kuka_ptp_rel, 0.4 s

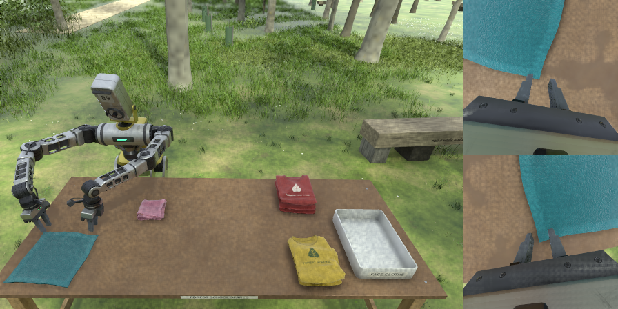R joints 99 39 -104 64 -72 78 -64, 576 -255 790, 7 18 -98, 100 -6 6, 31. L joints 93 -4 -91 38 -82 82 -50, 585 -34 804, 7 -18 -98, -100 4 -7, 32. Torso joints 228. Base. Camera 1523 551 1803, -84 3 -54, 3 100 2

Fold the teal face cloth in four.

R: PTP_REL {A1 -1.84, A2 0.52, A3 -0.26, A4 0.75, A5 -1.12, A6 -2.69, A7 -0.03}
L: PTP_REL {A1 -3.01, A2 -3.76, A3 -0.70, A4 -6.61, A5 -0.79, A6 -2.34, A7 -4.40}
